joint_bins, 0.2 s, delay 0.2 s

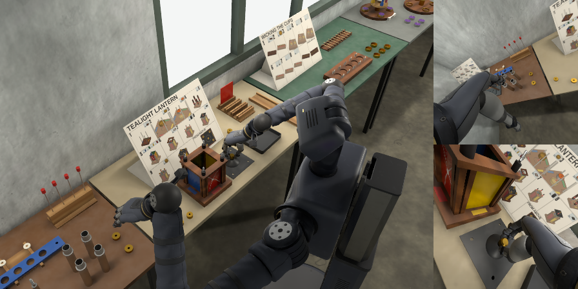R joints 61 79 -82 129 42 -48 53, 450 -277 42, 3 3 -100, 97 24 4, 12, tips 14 33 124, 23 62 126, 5 58 125, -10 43 56, -22 42 51. L joints 67 63 -18 119 76 -113 38, 443 343 347, 0 0 -100, -100 0 0, 96, tips 15 12 123, 21 -106 124, 4 -106 125, -13 -107 122, -28 -104 102. Torso joints 607. Base. Camera -26 826 1287, 32 -64 -70, -90 -45 0

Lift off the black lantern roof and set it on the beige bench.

128 128 128 128 128 128 128 33 126 107 136 130 144 134 128 136 131 128 128 128 128 128 128 128 128 128 128 128 128 128 255 128 128 128 128 128 128 128 128 128 128 128 128 128 128 128 128 128 128 128
